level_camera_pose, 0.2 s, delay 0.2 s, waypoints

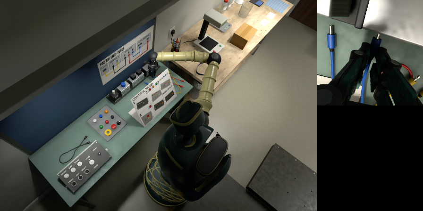R 62 1539 1184, 1 100 -1, 66 0 75, 13. Base. Camera 1603, 7 87 49, 100 -8 0
R516885546501600499566500575013 B500500500

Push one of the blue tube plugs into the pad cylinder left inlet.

R513885548501600499566500575000
